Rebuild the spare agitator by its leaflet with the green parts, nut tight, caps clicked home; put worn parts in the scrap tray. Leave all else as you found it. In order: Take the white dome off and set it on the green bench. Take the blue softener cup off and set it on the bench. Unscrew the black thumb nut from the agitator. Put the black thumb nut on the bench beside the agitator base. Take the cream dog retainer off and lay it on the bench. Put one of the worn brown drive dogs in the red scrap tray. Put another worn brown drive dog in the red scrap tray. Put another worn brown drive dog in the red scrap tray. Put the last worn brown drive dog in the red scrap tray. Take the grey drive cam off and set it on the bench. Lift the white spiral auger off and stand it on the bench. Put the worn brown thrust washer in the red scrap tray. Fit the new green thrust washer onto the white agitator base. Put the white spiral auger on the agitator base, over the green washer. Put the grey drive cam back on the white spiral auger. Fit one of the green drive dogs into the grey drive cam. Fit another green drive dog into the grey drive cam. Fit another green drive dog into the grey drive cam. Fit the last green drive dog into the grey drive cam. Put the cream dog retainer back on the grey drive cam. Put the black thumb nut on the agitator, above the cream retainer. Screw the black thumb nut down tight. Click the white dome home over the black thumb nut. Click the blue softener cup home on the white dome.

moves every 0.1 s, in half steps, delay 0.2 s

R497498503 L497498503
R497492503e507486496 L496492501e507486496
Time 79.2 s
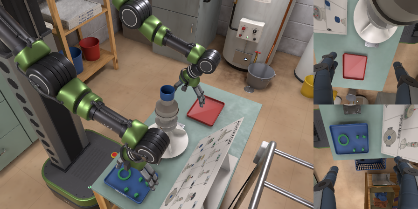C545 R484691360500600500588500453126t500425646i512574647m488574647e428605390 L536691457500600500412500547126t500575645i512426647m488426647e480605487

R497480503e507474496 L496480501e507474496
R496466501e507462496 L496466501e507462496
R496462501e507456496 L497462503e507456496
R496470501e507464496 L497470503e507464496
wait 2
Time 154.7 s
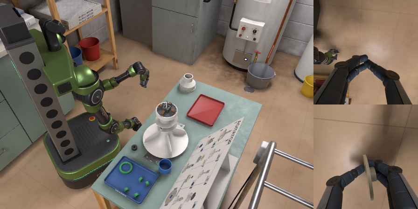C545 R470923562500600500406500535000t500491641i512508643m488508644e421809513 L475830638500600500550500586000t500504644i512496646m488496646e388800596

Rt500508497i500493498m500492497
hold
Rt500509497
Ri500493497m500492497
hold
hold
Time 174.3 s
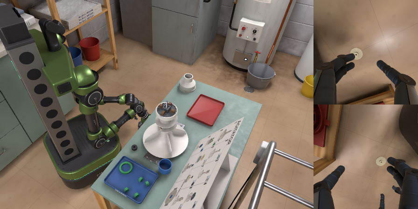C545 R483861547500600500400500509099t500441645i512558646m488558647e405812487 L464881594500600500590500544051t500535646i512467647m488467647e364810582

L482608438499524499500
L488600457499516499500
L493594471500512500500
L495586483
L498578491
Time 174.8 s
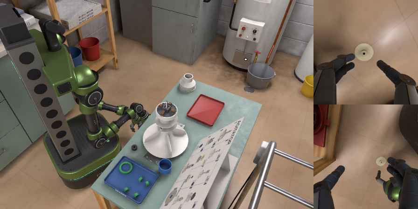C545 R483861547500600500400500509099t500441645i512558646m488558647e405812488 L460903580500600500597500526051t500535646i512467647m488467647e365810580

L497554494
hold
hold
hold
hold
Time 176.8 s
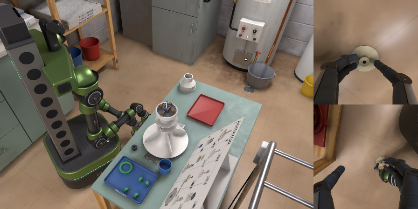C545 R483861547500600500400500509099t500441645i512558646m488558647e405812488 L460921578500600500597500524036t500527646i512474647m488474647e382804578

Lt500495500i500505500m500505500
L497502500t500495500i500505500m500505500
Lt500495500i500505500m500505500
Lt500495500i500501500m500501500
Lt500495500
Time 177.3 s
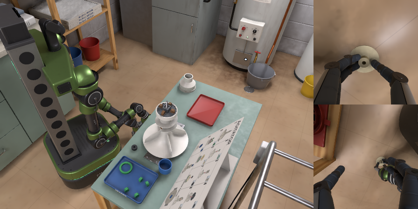C545 R483861547500600500400500509099t500441645i512558646m488558647e405812488 L460922578500600500597500524023t500520646i512480647m488480647e386802578

Lt500495500
Lt500495500
Lt500496499i500504499m500504499
L496496501t500489495i500511496m500511496
L496486501500500500500t500482491i500517494m500517494
L499468501500498500500t500480490i500518494m500518494
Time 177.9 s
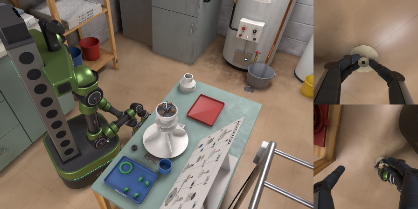C545 R483861547500600500400500509099t500441645i512558646m488558647e405812488 L461922578500600500597500524019t500515646i512480647m488479647e386802578

L499450501499496499500i500518494
L500430503500492500500
L500414508500490500500t500482491
L500404527500488500500m500517493
L500402554500486500500
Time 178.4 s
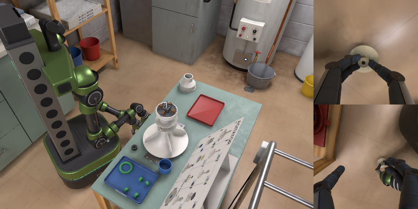C545 R483861547500600500400500509099t500441645i512558646m488558647e405812488 L460914578500600500596500527016t500514645i512481647m488481647e375807579

L502406582500484500500
L505410604500482500500
L506414614500480500500
L507414618500480500500
L506414619500482500500
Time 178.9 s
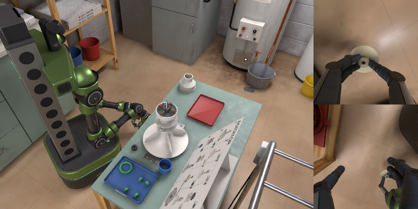C545 R483861547500600500400500509099t500441645i512558646m488558647e405812488 L461895592501600500593500537016t500514644i512481647m488481646e364810582

L504414621501482501500
L506414619501482501500
L506414619501482501500
L506414619500482500500
L506412619500480500500
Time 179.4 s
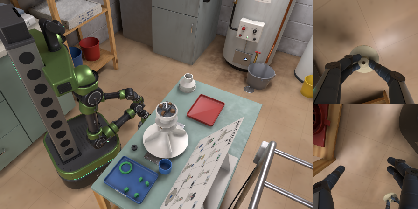C545 R483861547500600500400500509099t500441645i512558646m488558647e405812488 L462878616500600500587500549016t500514644i512481647m488481646e363810586

L506414619500480500500
L506414616503482500500
L506422608503484500500
L504432591501486501500
L504450567500490500500
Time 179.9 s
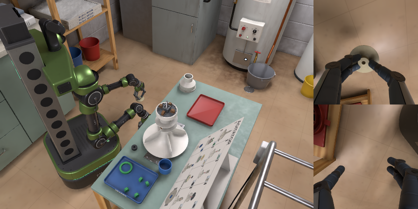C545 R483861548500600500400500509099t500441645i512558646m488558647e405812488 L464861640500600500580500560016t500514644i512481647m488481646e370808593

L501470540500494500500
hold
hold
hold
hold
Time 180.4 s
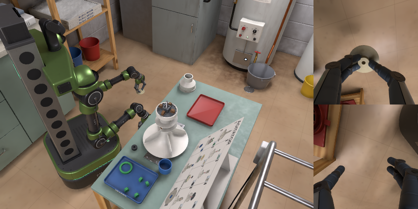C545 R483861548500600500400500509099t500441645i512558646m488558647e405812488 L464853650500600500577500564016t500514644i512481647m488481646e375805598

R500498500
R500492500e501494501 L499492499e500492500
R500482500e501484501 L499484499e500484500
R499472499e500474500 L500472500e500472500
R499462499e500464500 L500462500e503462500
R499454499e500454500 L500452500e503454500
R500444500e501448501 L499444499e503448500
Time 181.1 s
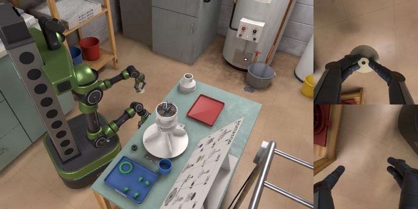C545 R483859548500600500400500509099t500441645i512558646m488558647e405810488 L464851650500600500577500564016t500514644i512481647m488481646e375803598

R500436500e501446501 L499434499e503444500
R500432500e503444503 L499432499e503444500
R500436500e501444501 L500436500e503444500
R500442500e501444501 L500442500e503444500
R500444500e501444501 L500444500e501444501
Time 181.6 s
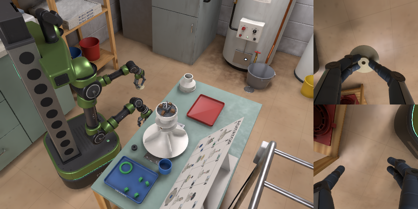C545 R483847547500600500400500509099t500441645i512558646m488558647e405800488 L464839650500600500577500564016t500514644i512481647m488481646e375793598

R500444500e501444501 L500444500e501444501
R500442500e501444501 L500442500e501444501
R499444499e501444501 L500444500e501444501
R499442499e501444501 L499442499e500444500
R499444499e500444500 L499444499e500444500
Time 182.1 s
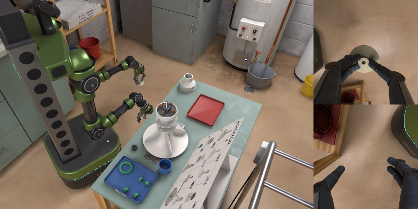C545 R483835547500600500400500509099t500441645i512558646m488558647e405789488 L464828650500600500577500564016t500514644i512481647m488481646e375782598

R500442500e501444501 L499440499e500444500
R499444501e501444501 L500442500e501444501
R499444501e501444501 L500444500e501444501
R500442500e501444501 L500442500e501444501
R499444499e501444501 L497442500t500483492i500518492e501444501
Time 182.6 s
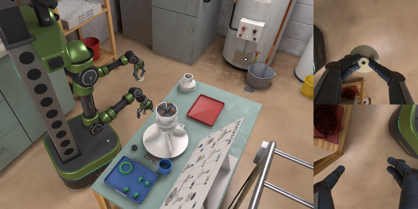C545 R483824547500600500400500509099t500441645i512558646m488558647e405777488 L464816650500600500577500564016t500514644i512481647m488481646e375771598

R499444499e501444501 L497444500e500444500
R499444499e501444501 L499442499e500444500
R500444500e501444501 L500444500t500482492i500516494e501444501
R500442500e501444501 L500442500e503444500
R500442500e501444501 L500442500e503444500
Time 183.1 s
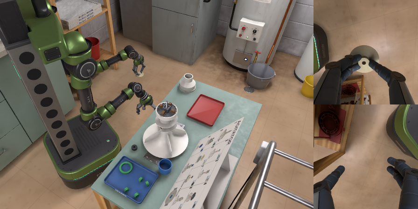C545 R483813547500600500400500509099t500441645i512558646m488558647e405766488 L464805650500600500577500564016t500515645i512482646m488482646e375760598

R499442499e501444501 L499442499e501444501
R499442499e501444501 L499442499e501444501
R499444499e501444501 L499444499e501444501
R500444500e501444501 L499442499e501444501
R500444500e501444501 L500444500e501444501
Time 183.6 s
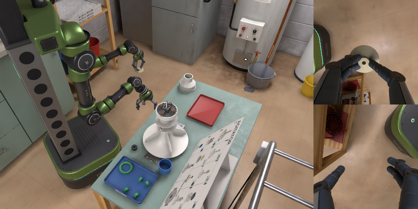C545 R483801547500600500400500509099t500441645i512558646m488558647e405755488 L464794650500600500577500564016t500514645i512482646m488482646e375748598

R499444501e501444501 L500444500e501444501
R497444500e501444501 L500444500e501444501
R497444500e501444501 L497444500e501444501
R499446499e501444501 L497446500e500444500
R499452499e501444501 L497450500e500444500
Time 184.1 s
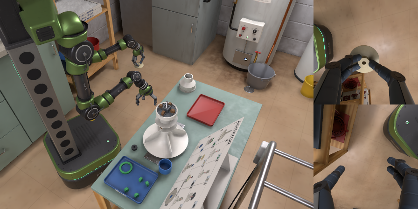C545 R483790548500600500400500509099t500441645i512558646m488558647e405744488 L464783650500600500577500564016t500514645i512482646m488482646e375737598

R499460499e501448501 L499458499e500448500
R499470499e501460501 L499468499e501460501
R500480500e501476501 L499480499e503474500
hold
hold
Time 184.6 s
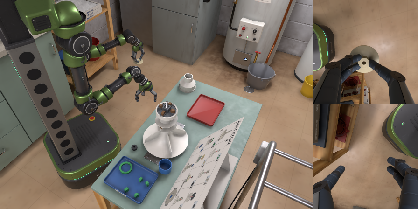C545 R483782547500600500400500509099t500441645i512558646m488558647e405733487 L464774650500600500577500564016t500514645i512482646m488482646e375727598

R499496499
hold
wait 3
R500494500 L500494500
R500488500e501490501 L500488500e503488500
R500478500e501480501 L500478500e503478500
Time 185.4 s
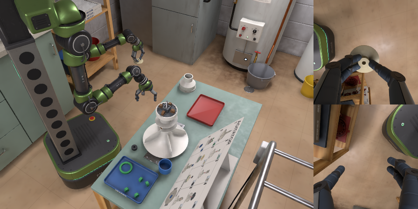C545 R483781547500600500400500509099t500441645i512558646m488558647e405732487 L464774650500600500577500564016t500514645i512482646m488482646e375725598

R499468499e501468501 L499468499e501468501
R499458499e501458501 L499458499e501458501
R499450499e501450501 L499448499e501450501
R497440500e501446501 L499438499e501444501
R497432500e503444503 L497430500e503442500
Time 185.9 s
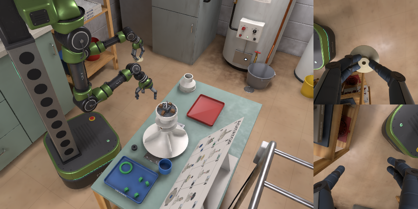C545 R483776547500600500400500509099t500441645i512558646m488558647e405728487 L464768650500600500577500564016t500514645i512482646m488482646e375721598

R497432500e503444503 L497432500e503442500
R500434500e503444503 L497434500e503442500
R500438500e503444503 L500438500e503442500
R500440500e503444503 L500440500e503442500
R499444499e501444501 L500444500e503442500
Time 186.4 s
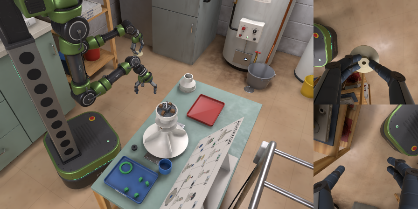C545 R483764547500600500400500509099t500441645i512558646m488558647e405716487 L464757650500600500577500564016t500514645i512482646m488482646e375710598

R499444499e501444501 L499444499e503442500
R499442499e501444501 L499442499e503442500
R499444499e501444501 L499442499e501442501
R500442500e501444501 L499440499e501442501
R500444500e501444501 L499442499e501442501
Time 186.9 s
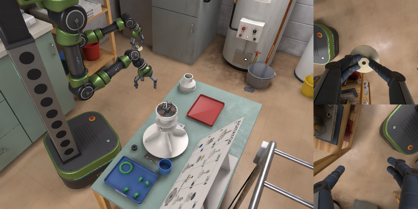C545 R483751547500600500400500509099t500441645i512558646m488558647e405705488 L464744650500600500577500564016t500514645i512482646m488482646e375698598

R500440500e503444503 L499440499e501442501
R497442500e501444501 L499442499e501442501
R497442500e501444501 L497444500e501442501
R497442500e501444501 L497442500e501442501
R499444499e501444501 L497444500e501442501
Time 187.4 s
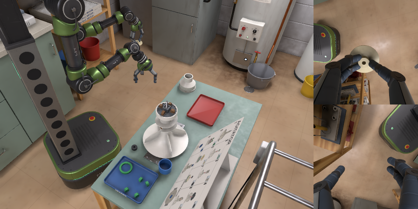C545 R483741547500600500400500509099t500441645i512558646m488558647e405694488 L464734650500600500577500564016t500514645i512482646m488482646e375687598

R499442499e501444501 L500442500e503442500
R499444499e501444501 L499444499e503442500
R499442499e501444501 L499442499e503442500
R499442499e501444501 L499442499e503442500
R499442499e501444501 L499442499e503442500
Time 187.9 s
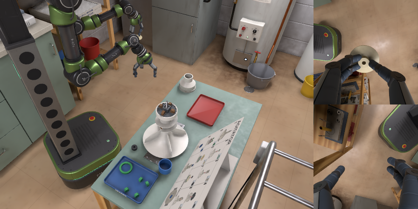C545 R483729547500600500400500509099t500441645i512558646m488558647e405682488 L464721650500600500577500564016t500514645i512482646m488482646e375676598

R499442499e503444503 L499440499e503442500
R499444499e503444503 L499442499e503442500
R499442499e503444503 L499440499e503442500
R499442501e503444503 L497442500e501442501
R499440501e503444503 L497440500e501442501
